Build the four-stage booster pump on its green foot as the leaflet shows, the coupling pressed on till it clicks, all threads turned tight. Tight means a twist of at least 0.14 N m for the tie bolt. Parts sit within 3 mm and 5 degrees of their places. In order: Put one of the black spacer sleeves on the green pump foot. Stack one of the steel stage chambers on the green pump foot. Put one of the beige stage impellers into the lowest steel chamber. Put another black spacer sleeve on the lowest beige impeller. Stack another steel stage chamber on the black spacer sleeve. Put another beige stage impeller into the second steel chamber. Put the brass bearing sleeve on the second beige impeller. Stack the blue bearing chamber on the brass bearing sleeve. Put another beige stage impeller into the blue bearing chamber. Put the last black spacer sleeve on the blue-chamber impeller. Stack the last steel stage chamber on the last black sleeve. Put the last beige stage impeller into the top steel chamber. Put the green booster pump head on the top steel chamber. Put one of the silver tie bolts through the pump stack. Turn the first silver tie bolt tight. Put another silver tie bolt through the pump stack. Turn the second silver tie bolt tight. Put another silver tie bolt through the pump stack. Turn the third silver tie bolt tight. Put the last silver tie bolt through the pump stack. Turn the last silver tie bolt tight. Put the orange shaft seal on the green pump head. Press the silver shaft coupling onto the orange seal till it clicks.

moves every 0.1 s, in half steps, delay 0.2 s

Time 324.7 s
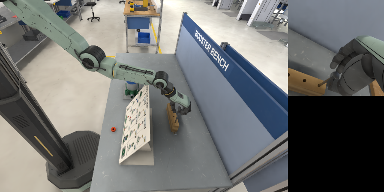C543 R563659388505600499599495487023t519535648i531577650m508576650r487549579e447587404

Rt500503500i500496500
Rt500503500i500496500m500496500
Rt500498500i500496500m500499499
Ri500495500
Ri500495500m500500499
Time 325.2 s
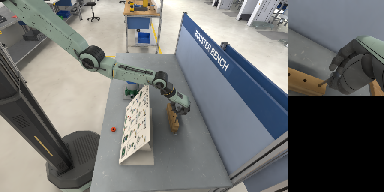C543 R563659389505600499599495487014t520538649i531571650m509572651r487549579e447587404

R500500500i500495500
Ri500495500
Rt500503500i500499500
Rt501509498i499497498m499496499r500500498
Rt501514497i499496498m499494498r500500496
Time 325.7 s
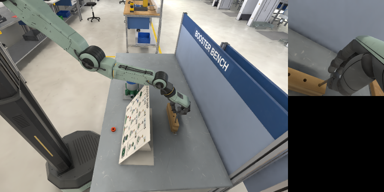C543 R563659389505600499599495487013t520536648i531564650m509572649r487549579e447587404

Rt501511497
Rm500494498r500500497
Rt500510497i499495498r500500497
Rm500493497r500500497
Rt500511497r500500497
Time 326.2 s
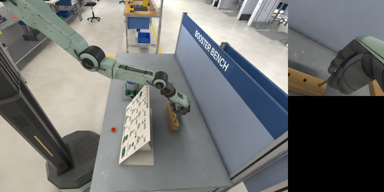C543 R563659389505600499599495487009t520540648i531563649m508571650r487549575e447587404

Rr500501497
Rt500512497m499492497r500501497
Rr500501497
R500498500r500501497
Rt500513496i498495498
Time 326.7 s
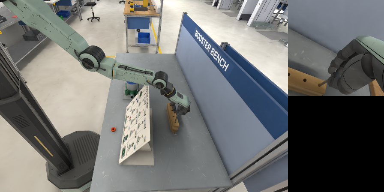C543 R563659389505600499599495487008t520540648i531563649m508571649r487550571e447587404

R500498500m500491496r500501499
Rt500514496i498494498
Rm500490496
hold
R500482500t501515495
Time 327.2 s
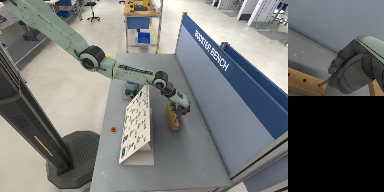C543 R563659389505600499599495487008t519540648i530562649m508571650r487551568e447587404

R500458500
R500436500
R497422501
R497414503
R497412509
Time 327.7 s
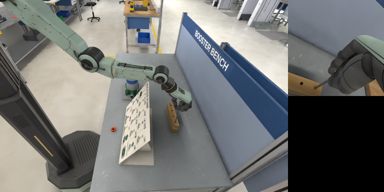C543 R563649389505600499599495487007t519540648i530562649m508571650r487551568e445588404

R487428533500502500500
R471450566499506502500
R462468588499508502500
R460472594500508500500
R458474593501508503500
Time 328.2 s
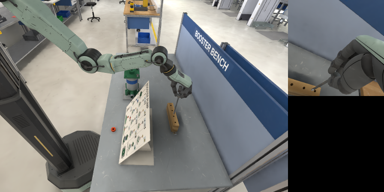C543 R559630398506600499599494484007t519540648i530562649m508571650r487551568e442592408

R460474592501508503500
R461474590501508503500
R460476592499508502500
R460474594499508502500
R460474594499508502500
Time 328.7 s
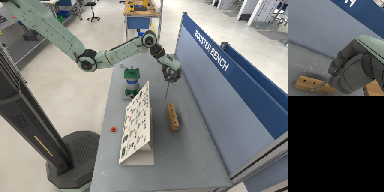C543 R547623423505600499597494476007t519540648i530562649m508571650r487551568e435599420

R460472592500508500500t500515496i499495499m500489495
R459474590502508501500
R459476590501508503500
R460474592499508502500
R466476583499506502500
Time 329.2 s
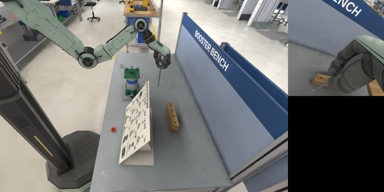C543 R535615447506600499595494469008t519540649i530562650m508571650r487551568e430602432

R471480568499504502500
R482488542501504503500
hold
R500498500
hold
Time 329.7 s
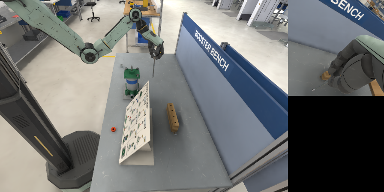C543 R527611465505600498593495463008t519540649i530562650m509571650r487551568e428600443

hold
B495500500
B485500500
B472500500
R491494495501500498500 B460500501
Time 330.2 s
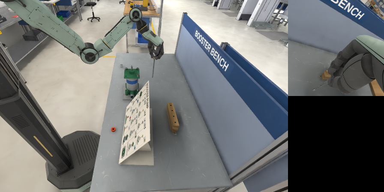C543 R527611464504600498593496464008t519540649i530562650m509571650r487551568e428600443

B452500501
R493494496t501516495i499497498 B448500501
B449500500
B453500500
B462500500
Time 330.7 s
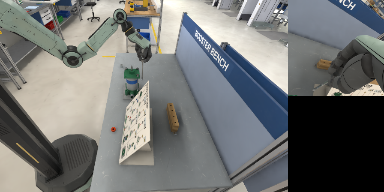C543 R506610451505600498593495464008t519540649i530562649m509571650r487551568e409600431

B473500501
R503502503 B486500501
hold
hold
hold
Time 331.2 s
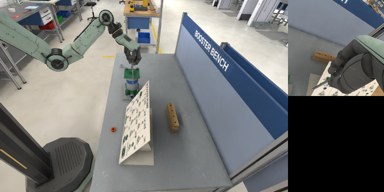C543 R492610442505600499593495464008t519540649i530562649m509571650r487551568e394600421

hold
hold
hold
Rm499488494
hold
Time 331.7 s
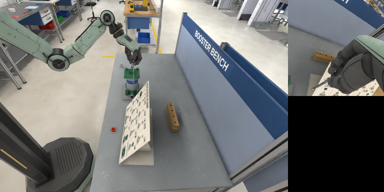C543 R493610443505600498593495464008t519540649i530562649m509571650r487551568e394600421

hold
R497498503
R488492523500502500500
R478488547500504500500
R470488570500508500500
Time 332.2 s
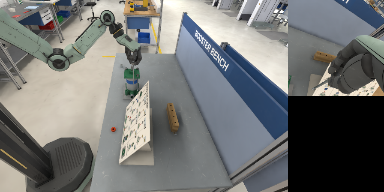C543 R493610444505600498593495464008t519540649i530562649m508571650r487551568e394600421

R465488585500508500500i500497499
R462488587498508499500
R461492578500508500500
R469502553
R480512527
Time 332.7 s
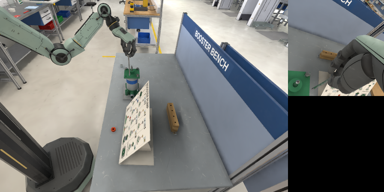C543 R484607464505600498590494457007t520540649i531562649m509571650r487551568e392598432

R492510510499500502500
R499504502
hold
hold
R498498499
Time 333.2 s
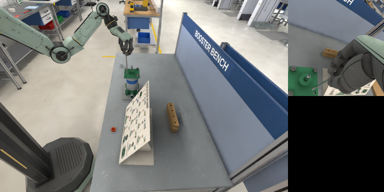C543 R480609470505600498590495456007t520540649i531562649m509571650r487551568e389597436

hold
hold
hold
R496502492i499498500m499488494
R490506486
R489508484
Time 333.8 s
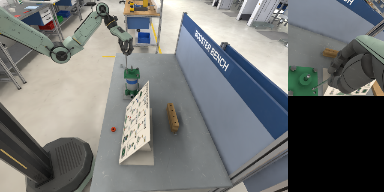C543 R480609470505600498590495456007t520540649i531562649m508571650r487551568e389597436

R492508487
R494508492
R498508499
R499508502
R500508500
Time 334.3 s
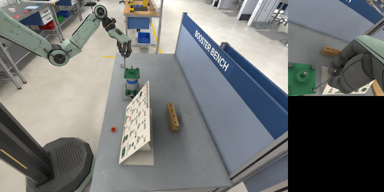C543 R478611466505600498590495456008t520540649i531562650m508571650r487551568e387600433

R500508500
R500510500
hold
R500510500
hold
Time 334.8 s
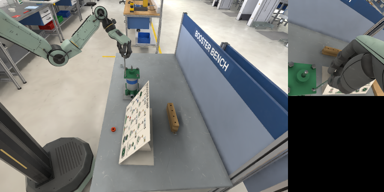C543 R478612467505600498590495456007t520540648i531562650m508571649r487551568e387601433

hold
R500502500
R500496500
R503490503
R504484508
R504486512
R506490515
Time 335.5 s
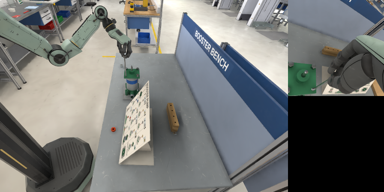C543 R478612467504600498590495456007t520540648i531562650m508571649r487551568e387600433

R506494513
R507496511
hold
hold
R498498499
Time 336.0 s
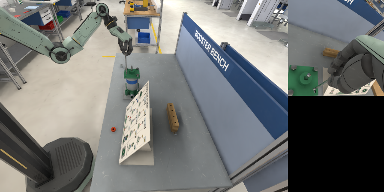C543 R479609470504600498590495456007t520540648i531562650m508571649r487551568e389598436

hold
hold
hold
R498504493
R494508487
R491510484
